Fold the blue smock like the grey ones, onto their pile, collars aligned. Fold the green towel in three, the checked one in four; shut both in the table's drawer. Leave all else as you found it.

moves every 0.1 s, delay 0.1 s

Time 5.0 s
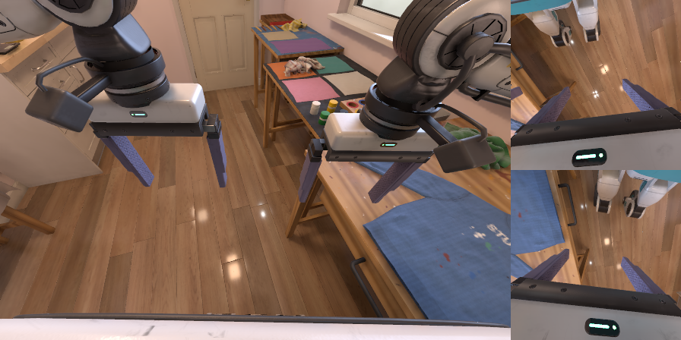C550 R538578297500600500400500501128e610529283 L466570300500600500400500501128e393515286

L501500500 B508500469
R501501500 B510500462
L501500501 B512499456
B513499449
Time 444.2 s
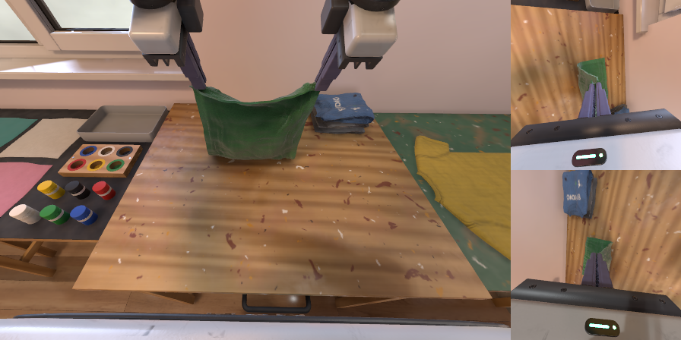C550 R532546343501587549498549413003e600501282 L470546344501587549501451587003e400503286

R499521470491500501500 L500521471491500500500
R499521470491500501500 L500521471491500500500
R500520470491500500500 L499521470490500500500e496503499
R499520470490500500500 L499520469490500501500
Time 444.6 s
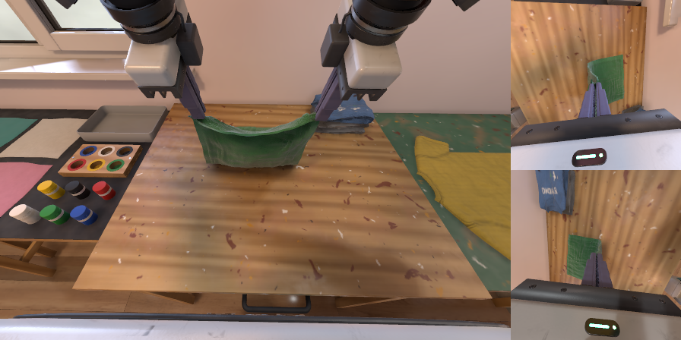C550 R532556330500593537498537407003e602504282 L469556332501593537501463593003e398506286

R499519469490500500500e502504500 L499518469490500501500
R499518469490500500500e502503499 L499518469490500500500
R499517468490500500500e503504500 L500518468490500500500
R499517468490500500500e503506501 L500517468490500500500
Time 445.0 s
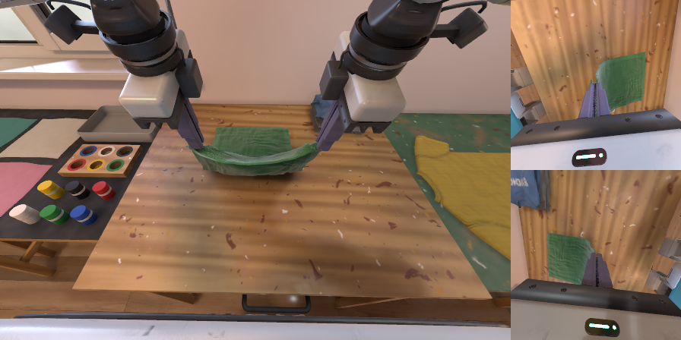C551 R531565315500598522498522402003e604507282 L469565316501598521502479598003e396509286

R500516467490500500500e503505500 L500515468491500500500
R500513467491500500500 L499514467492500500500
R499510469493500500500 L499511469493500500500
R499508472494500500500 L499508472494500500500
